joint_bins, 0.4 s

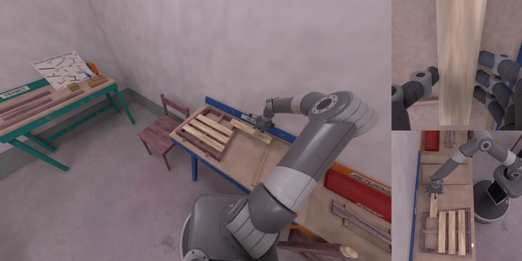R joints 43 48 31 92 -46 51 21, 644 -233 100, 9 -4 -100, 83 -55 10, 50, tips 0 -37 175, 30 37 178, 0 37 178, -30 37 178. Torso joints 770. Base. Camera 16 163 854, 63 5 -77, 8 -100 0

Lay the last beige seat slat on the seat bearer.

92 137 125 108 122 135 153 59 128 128 128 128 128 128 128 128 128 128 128 128 127 128 128 128
